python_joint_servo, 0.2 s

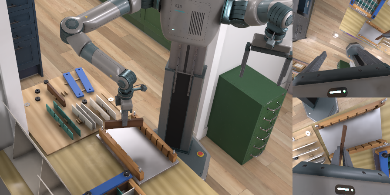R joints 82 37 -107 109 76 -72 -41, 539 -172 1007, -1 0 -100, 89 45 -1, 11. L joints 138 48 -120 92 -60 97 -143, 576 359 1454, 0 0 -100, 0 -100 0, 128. Torso joints 924. Base. Camera 1837 225 2320, -74 -17 -65, -28 96 7
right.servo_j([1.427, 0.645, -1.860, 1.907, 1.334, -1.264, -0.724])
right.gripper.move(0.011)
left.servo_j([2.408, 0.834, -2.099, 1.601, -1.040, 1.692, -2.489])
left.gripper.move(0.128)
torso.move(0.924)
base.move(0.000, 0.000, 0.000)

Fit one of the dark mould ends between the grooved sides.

right.servo_j([1.424, 0.432, -1.846, 1.697, 1.388, -1.255, -0.934])
right.gripper.move(0.000)
left.servo_j([2.407, 0.836, -2.099, 1.603, -1.041, 1.690, -2.488])
